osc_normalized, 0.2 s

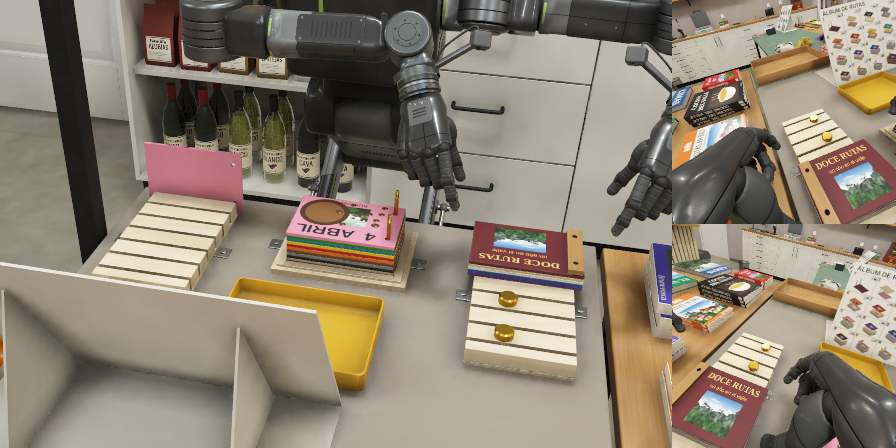R 487 235 927, -1 42 -91, 100 2 0, 45, tips 15 6 124, 15 88 125, 6 44 74, -10 40 66, -21 39 59. L 482 456 927, 1 -42 -91, -100 -2 0, 71, tips 15 9 123, 17 -105 121, 5 -50 94, -11 -40 78, -20 -37 66. Camera 1547 304 1531, -82 -19 -54, -24 97 2

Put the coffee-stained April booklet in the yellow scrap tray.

[0.000, 0.000, 0.000, 0.000, 0.000, 0.000, 0.06, 0.000, 0.000, 0.000, 0.000, 0.000, 0.000, 0.000, 0.000, 0.000, 0.000, 0.000, 0.000, 0.000, 0.000, 0.000, 0.000, 0.000, 0.000, 0.000, 0.000, 0.000, -1.00, -0.008, 0.083, -0.070, 0.012, -0.066, -0.045, 0.005, -0.316, -0.015, -0.019, -0.420, 0.077, -0.068, -0.414, 0.134]
